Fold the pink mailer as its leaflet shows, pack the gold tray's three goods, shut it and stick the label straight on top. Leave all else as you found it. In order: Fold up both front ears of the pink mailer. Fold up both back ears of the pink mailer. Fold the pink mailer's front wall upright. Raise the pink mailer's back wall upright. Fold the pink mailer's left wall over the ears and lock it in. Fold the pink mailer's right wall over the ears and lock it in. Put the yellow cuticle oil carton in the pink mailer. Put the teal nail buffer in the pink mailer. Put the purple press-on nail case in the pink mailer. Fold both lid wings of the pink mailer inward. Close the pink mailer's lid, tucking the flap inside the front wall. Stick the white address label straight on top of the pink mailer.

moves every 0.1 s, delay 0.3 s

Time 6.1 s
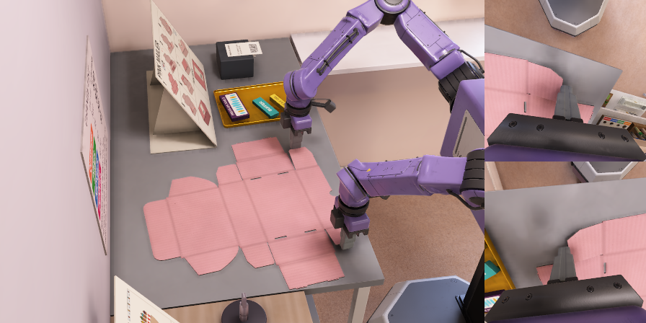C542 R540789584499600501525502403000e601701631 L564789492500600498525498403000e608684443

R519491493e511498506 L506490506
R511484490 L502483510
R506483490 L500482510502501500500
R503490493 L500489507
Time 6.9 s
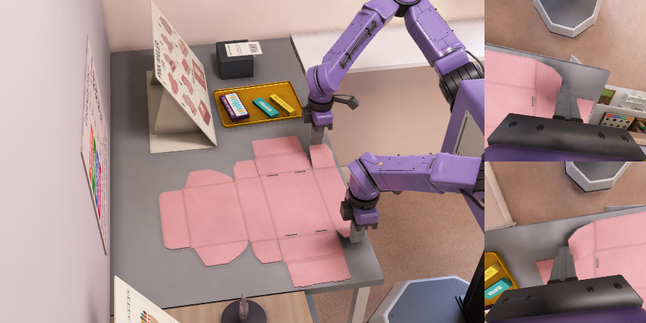C542 R551784582500600501518501402000e608699635 L568784493500600499518499402000e612682440

R500519501e495509502 L500519499
R501507496499500501500e498505501 L499507504501500501500
R502491492496500502500e506504506 L498491508503500503500
R502480489492500503500 L499479510506500505500e511493488
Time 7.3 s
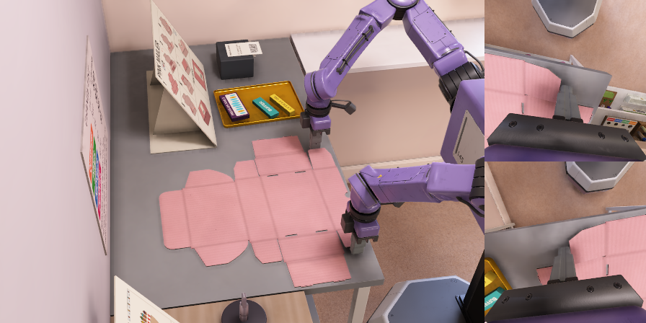C542 R551792585500600500518500402000e606702636 L568793490501600500518500402000e609684440

R503473484489500504500 L498473516509500508500e515491486
R505474477487499506500 L497473523511500510500e516491489
R507479465486498507500 L495478536511501512500e511490503
R509487454485498508500 L493486547511502512500e503491517
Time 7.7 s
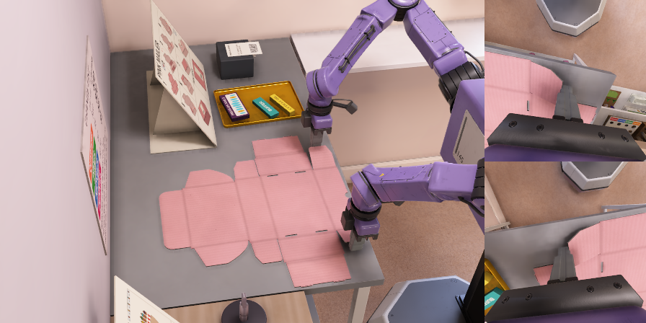C542 R551787581497600493518493402000e610704640 L568787493495600506518507402000e612682437

R508501449488499506500 L492501552509502509500e490497531
R508516450491499503500 L491516550507501505500e482504538
R507527460 L493527539e479510538
R505530473 L495530526502500501500e483511532
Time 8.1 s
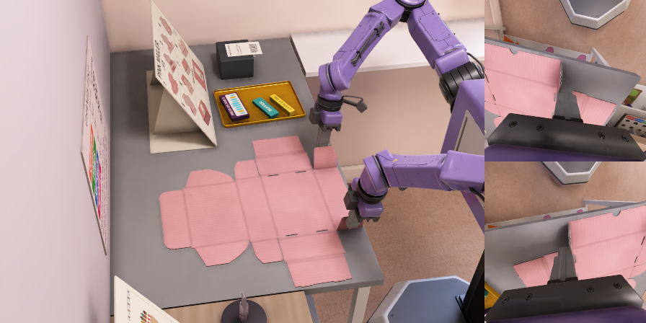C542 R554781567488596476521479405000e612706642 L565782508481596519514522403000e614679442

R503520486 L498520513e490508519
R501506495500500499500 L499506505500500500500e496503506
R495484500505501497500 L495484499497499496500e499502493
R487468502510501495500 L488467494492499492500e499502487
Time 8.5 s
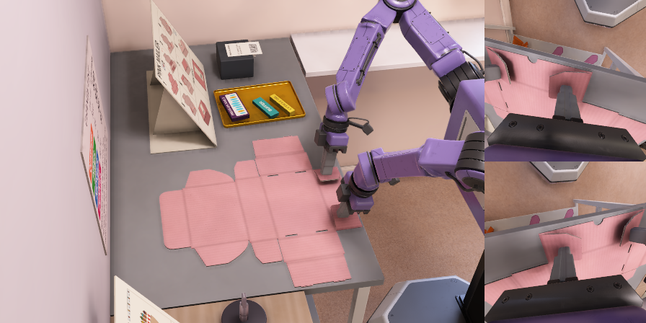C542 R556791555488595472522475406000e604703635 L563791519479595521514525404000e607683454

R470463506513501495500 L474464484490499490500e494508486
R457474508512501494500 L463474476491499490500e487515491
R447490513510501495500 L455490468493499491500e483521492
R442502519507501496500 L452501462494499494500e483523492
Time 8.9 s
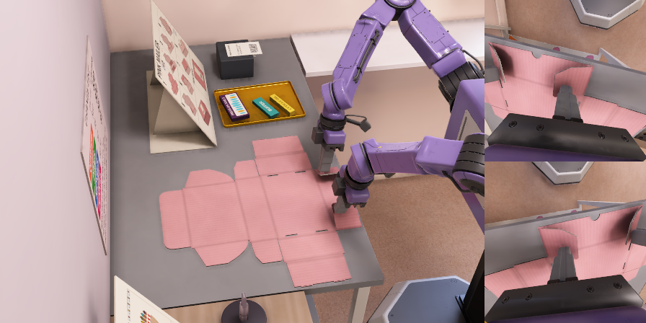C542 R552782556492598482520484403000e601697629 L559782517486598514516516403000e606684450

R442509524505500497500 L453509458495500496500
R444511527504500498500 L456511456496500497500
R445512528504500499500 L457512455497500498500
R444513529504500500500e474524479 L456513454497500498500
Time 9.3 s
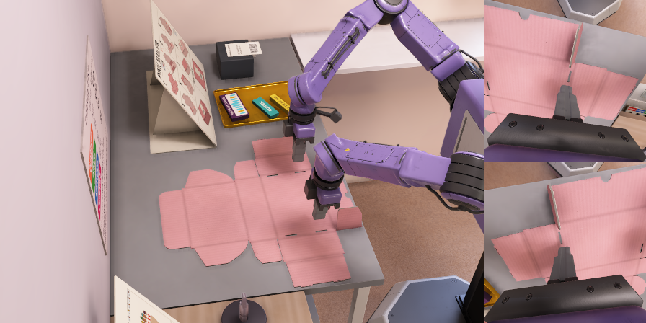C542 R531780562498600493518493402000e591697618 L542781504495600506518507402000e600692447

R443514529504500500500e473529476 L456514455496500498500
R446514528504500500500e475532474 L459513458496500498500
R464509519 L473509472
R483504510 L488504486
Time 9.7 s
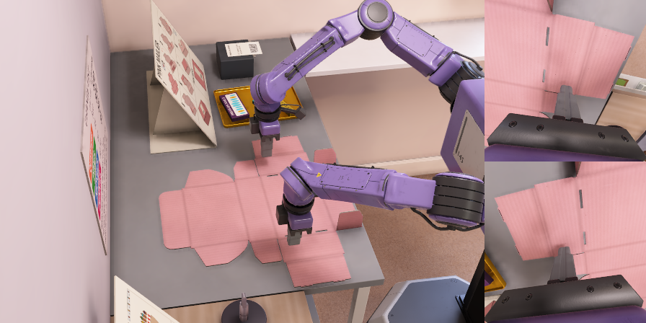C542 R510785572500600497519497402000e582706610 L526785487499600502518502402000e595702445

R497500503
hold
L500499501
hold
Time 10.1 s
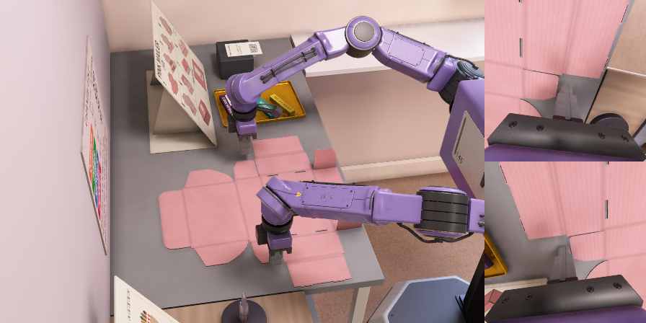C542 R501787577500600500519500402000e577712604 L519788479500600500518500402000e592708446

hold
hold
hold
hold
